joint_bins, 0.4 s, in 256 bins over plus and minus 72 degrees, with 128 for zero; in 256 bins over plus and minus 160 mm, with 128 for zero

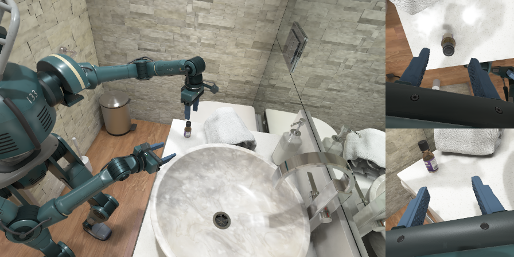R joints 35 -12 -57 81 -138 35 -17, 431 295 928, 28 92 -26, 96 -30 -1, 64. L joints 54 70 -31 91 -102 113 -167, 436 473 1004, 4 -1 -100, 0 -100 1, 58. Torso joints 367. Camera 749 -205 1608, -29 67 -68, 87 48 9

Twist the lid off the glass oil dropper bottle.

128 127 127 124 130 125 126 148 131 128 122 126 128 128 128 135 128
